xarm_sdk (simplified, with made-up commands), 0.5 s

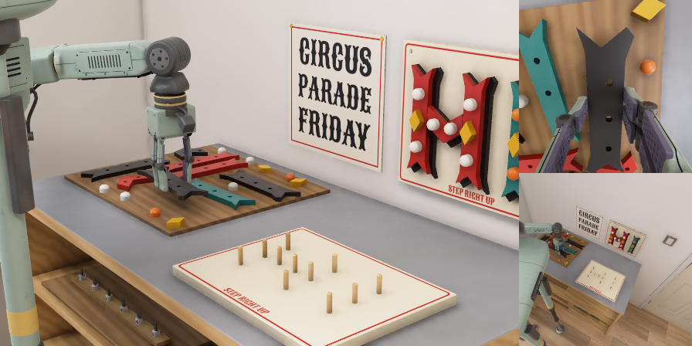R 568 -135 64, 0 0 -100, -83 55 0, 44. Base. Camera -751 -963 556, 86 42 -30, 43 -90 -1
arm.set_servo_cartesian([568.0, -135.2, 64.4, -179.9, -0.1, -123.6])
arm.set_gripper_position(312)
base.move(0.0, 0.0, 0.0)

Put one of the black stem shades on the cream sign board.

arm.set_servo_cartesian([500.3, -227.1, 96.0, -179.9, 0.1, -152.3])
arm.set_gripper_position(246)
base.move(-0.1, 0.0, 0.0)
